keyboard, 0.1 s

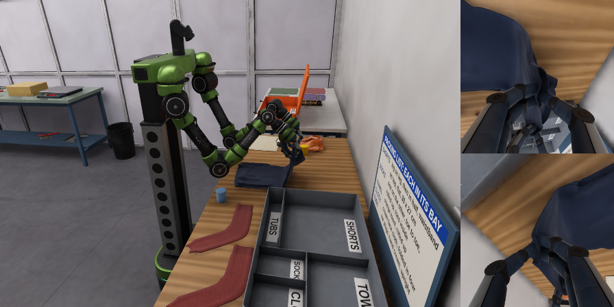R 284 653 1340, 30 95 7, -78 20 60, 0, tips 0 -8 146, 12 10 147, -12 6 146. L 311 654 1456, 13 94 -31, 96 -20 -21, 0, tips 0 11 144, 12 -7 145, -12 -4 146. Base. Camera 849, -2 42 91, 100 5 0

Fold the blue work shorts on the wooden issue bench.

R> d1 L> d1 B -2 0 0.0
